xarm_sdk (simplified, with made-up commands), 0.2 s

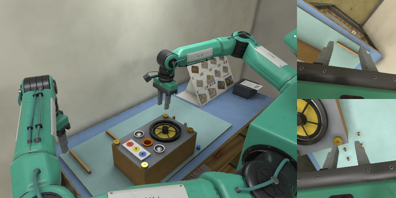R 574 -12 186, 1 7 -100, 99 -12 0, 36. L 602 464 222, 0 -1 -100, 92 40 0, 56. Base. Camera 15 618 716, 62 -59 -51, -69 -72 0
right.set_servo_cartesian([574.0, -11.5, 185.7, -180.0, -3.8, 83.3])
right.set_gripper_position(280)
left.set_servo_cartesian([602.3, 463.6, 222.1, -179.8, 0.4, 113.4])
left.set_gripper_position(434)
base.move(0.0, 0.0, 0.0)

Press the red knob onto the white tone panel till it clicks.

right.set_servo_cartesian([591.1, -56.0, 165.9, -179.7, -2.6, 82.3])
left.set_servo_cartesian([602.3, 463.7, 221.9, -179.8, 0.5, 113.4])
base.move(0.1, -0.1, 0.0)
